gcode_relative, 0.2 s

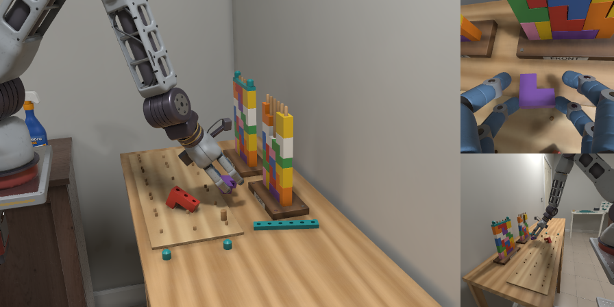R 778 -136 912, 55 25 -80, 13 -97 -21, 61, tips 19 -38 146, 18 38 147, -18 29 148, -18 -30 148. Camera 498 -1220 1386, 24 91 -35, 96 -27 -4

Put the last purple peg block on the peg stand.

G91 G1 X-5.4 Y-7.5 Z1.7 A4.2 B6.6 C-2.0 S61.3
